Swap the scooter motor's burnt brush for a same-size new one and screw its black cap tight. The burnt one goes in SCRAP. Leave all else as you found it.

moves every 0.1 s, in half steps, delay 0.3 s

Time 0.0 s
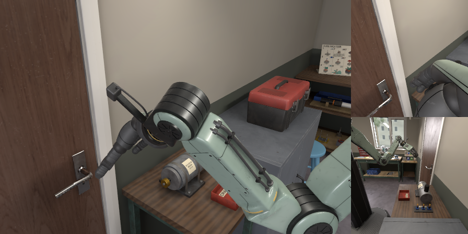C525 R465586376435575507517505598115t519487648i527625649m505626650r484626645e562604350

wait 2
Ri501500500m501500500r500488501
Ri502500500m502500500r500451492
Ri503500500m502500500r502430465
Rm502500500r503441438
Rr504473445
hold
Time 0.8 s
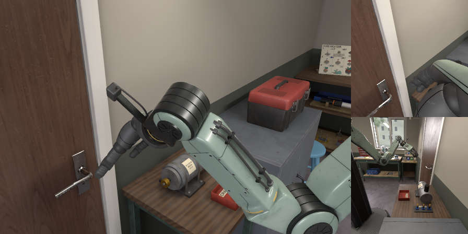C525 R465586376435575507517505598115t519487648i529625649m507626650r483591643e562604350

Rr500500491
hold
R500494500
R500482500e500482500
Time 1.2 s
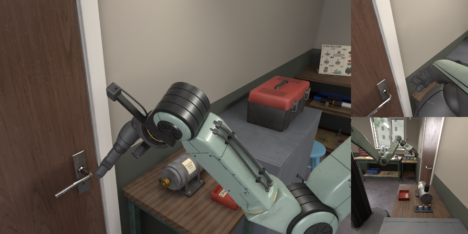C525 R465587376435575507517505598115t519487647i530625649m508626650r487548581e562604350

R500466500e500464500
R500452500e498456501
R502450499e496456500
R501454502e497458499
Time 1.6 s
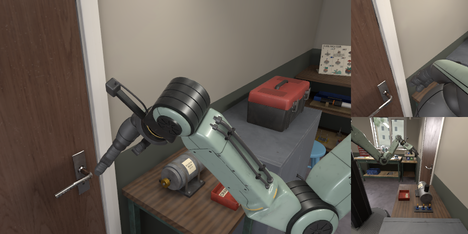C525 R465583376435575507517505598115t519487647i530625649m508626650r487548580e562602350

R500460500e500460500
R500460500e500460500
R500466500e504464500
R500482500e507474501
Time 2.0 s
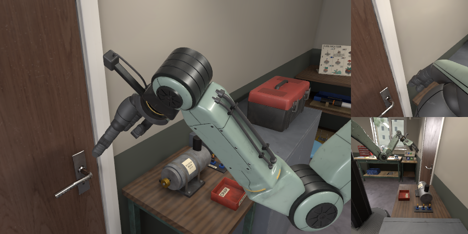C525 R465573377435575508517505598115t519487647i530625649m508626650r487548580e561592350

hold
hold
hold
hold
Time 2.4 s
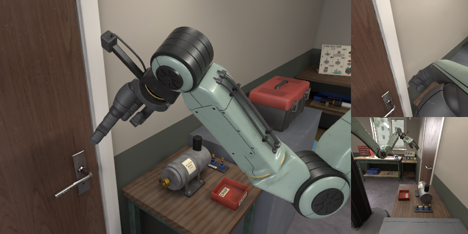C525 R465567376435575508517505598115t519487647i530625649m508626650r487548580e562585350

R504500503i500499500
R511506519498502501500t500504501i500494501m500496500
R522516538496504500500t500507501i500491501m500493500
R532526558493508499500t500510501i500489500m500490500
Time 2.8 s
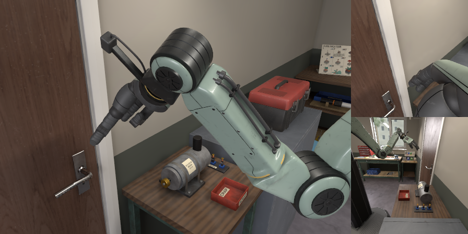C525 R465567376435575507517505598115t519487647i530625649m508626650r487548580e562585350

R539532572493510499500t500510500i500490500m500490500
R543536577493510499500t500510500i500490500m500489500
R546536578493510499500t500510500i500490500m500489500
R545536581491510500500t500511500i500489500m500489500
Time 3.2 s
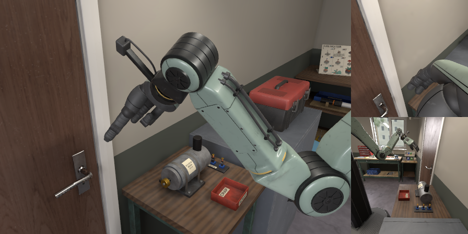C525 R471572386435576507521509597100t520496649i530613650m508617650r487548580e566587354

R545536581491510500500t500511500i500489500m500489500
R545538581492510497500t500511500i500495500m500489500
R544536579491510495500t500509500i500495500m500495500
R544536579490510494500t500503500m500495500
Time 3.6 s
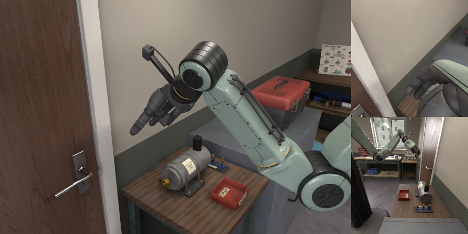C525 R480580404436576507528515595073t520509649i530600650m508603650r487548580e573592362

R544536579489512492500t500502500
R545538581487512491500t500501500i500498500
R543536581486510489500t500508499i500495499m500496499r500500497
R543536581485510487500t499500500i500499500m500499500r499500500
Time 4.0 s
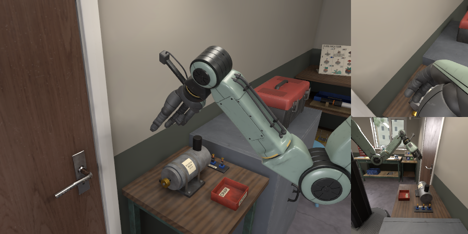C525 R490589422439579506536521591057t520518649i530594650m508594650r487548580e580595370

R542534580485510487500t500499500m500501500r500500501
R540534581483510484500
R541534582483512482500
R541536582482512480500
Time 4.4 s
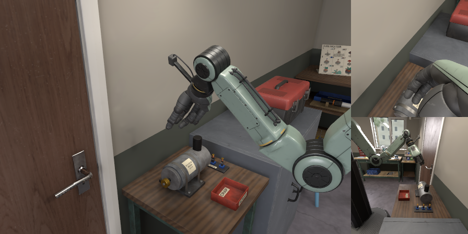C525 R500598440446584500545528585051t519521648i530591650m508591650r486548579e582594379

R541536582482510480500
R543536581482510480500
R543536581482510480500
R540534581482510480500
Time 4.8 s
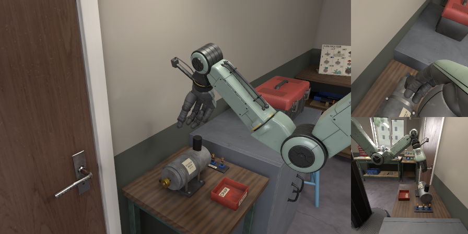C525 R510606458458591492556533576054t520519649i530592650m508593650r487548580e579590391

R536532571483510484500
R526532550490506487500
R512530525495502494500
R503518507
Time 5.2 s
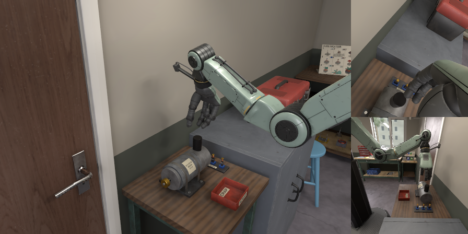C525 R520614476471594480566535566054t520519649i530592650m508593650r487548580e576581405

hold
hold
hold
R500506500502516499500t500501500m500499500
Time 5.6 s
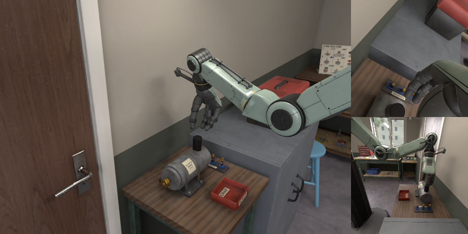C525 R523620481475594476569535564054t520519649i530592650m508593650r487548580e576577411

R499514498500532500500
R500518496500544500500
R500522496500550500500t500502500i500499500m500499500
R500524496500552500500t500503500i500498500r500500499
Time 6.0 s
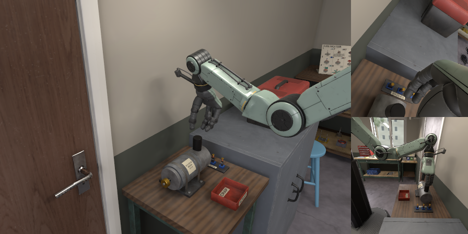C525 R522620481473594479574534558054t520520649i530592650m508593650r487548580e575577411

R501526497499554498500t500507499i500496499m500497499r500500497
R501526497499554498500t499500500i501500500m500499500r499500500
R501526497500552500500t500498500r500500501
R501526497500552500500
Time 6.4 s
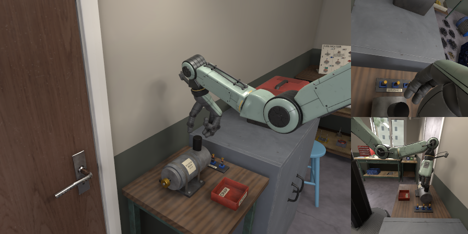C525 R522626480467594491590534525050t520522649i530591650m508592650r487548579e573575412

R501526497500552500500t500499500
R501522497500544500500
R499516498500532500500t500501500i500498500m500499500
R499508498500516500500t500505500i500494500m500495500
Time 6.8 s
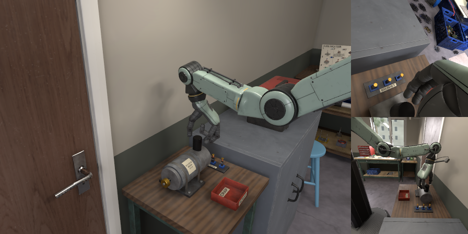C525 R522632480467594505593534487050t520522648i531591650m508591650r487548580e571571414

hold
Rt500504500i500494500m500495500
Rt500503500i500494500m500495500
Rt500503500i500494500m500495500
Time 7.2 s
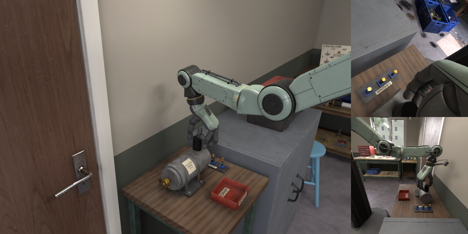C525 R522635480468594512589534468044t520524648i531587650m508588650r487548580e570568416

Rt500499500i500494500m500495500
Ri500494500m500495500
Ri499499500m500495500
R500500500t500506499i499496499m500498499
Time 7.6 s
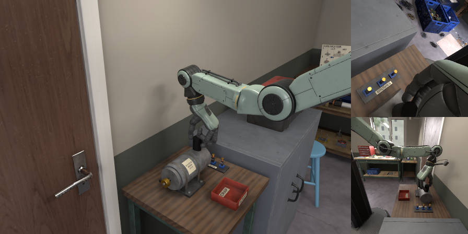C525 R522635480468594511589534469035t520527649i531580650m508582650r487548580e570568416

Rt501519496i498490497m500493497r500500497
Rt502530492i498485495m500488494r500500496
Rt502523495i498487496m500489496
Rt502523494r500500497
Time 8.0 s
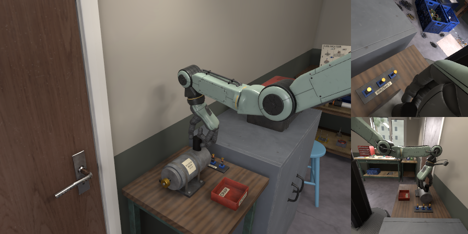C525 R522635480468594511589534469033t520526648i531578650m508579650r487548580e570568416

Rt502526493i498486496m500487495r500500497
Rt502530491i498484495m499485494r500500497
Rt502531491r500500497
R500498500501498502500r500501497
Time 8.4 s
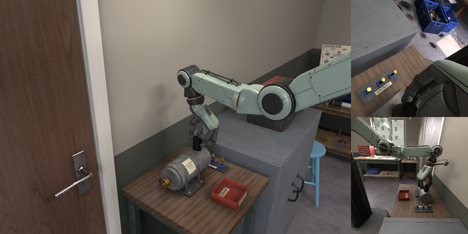C525 R522635480469594511589533468031t520528648i531577650m508579650r487549575e570568416

R500500500501488502500r500501497
R501500502501476502500
R500500504502466504500t501531490r500501498
R500500504502458504500
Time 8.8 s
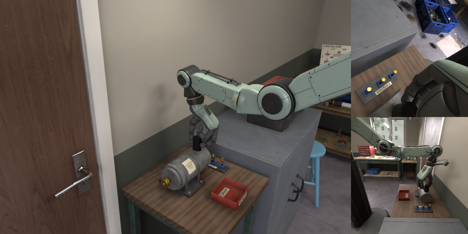C525 R522635480469594510590533470030t520529648i531577650m507579650r487549571e570568416

R498500505501450502500
R499500507501446502500t497530490i497482494m501487494r500502499
R498500505502450504500
R497500504502452504500
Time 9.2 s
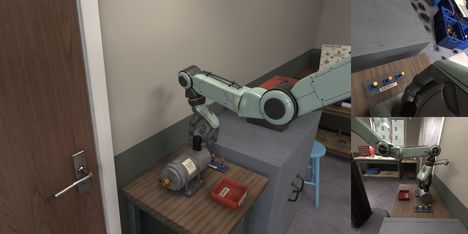C525 R522635480467594501594533495030t523529648i531578650m507578649r487550569e571570415

R495500504502442504500
R495500504502430504500t500529491i498484495
R495500503500424504500t501524493i498486496m500488496
R495500503499424503500t501521494i498488496m500489496
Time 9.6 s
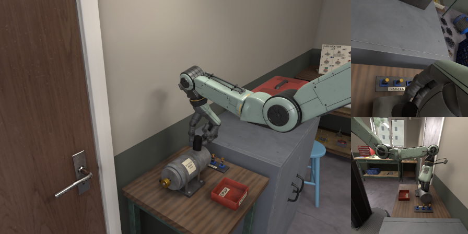C525 R522635481470594488589533532030t519529648i531577650m507580649r487552568e573574412

R494500501499424503500t501518496i497489497m500490497
R493500499497424504500t501517496i498490497
R493500499497424504500t501516496
R492502497497424504500i498490497
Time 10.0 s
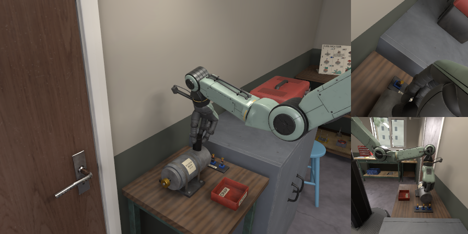C525 R522635481482595473557532576030t518529648i532577650m508580649r487552568e577579409

R493502494497426504500t501515497m500491497
R493502494497426504500t502516496m500490497
R492502493496424502500t502517496
R494502492496424502500
